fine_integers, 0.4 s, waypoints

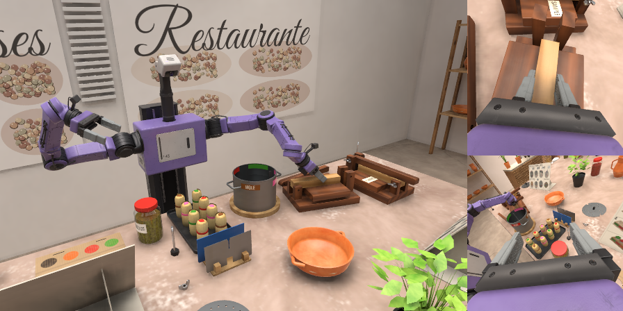R 418 -340 431, 56 72 -40, 75 -65 -11, 94. L 619 516 111, 22 67 -71, 95 -30 0, 40. Base. Camera 1561 -490 752, -81 46 -37, 51 86 -3
41833,-33980,43141,-20870,-8617,-12814,9400,61908,51611,11120,-20555,-15063,-8534,3979,0,0,0

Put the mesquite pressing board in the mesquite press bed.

41681,-34108,43162,-20851,-8611,-12827,9400,61744,51485,10133,-20516,-15044,-8580,68,0,0,-1
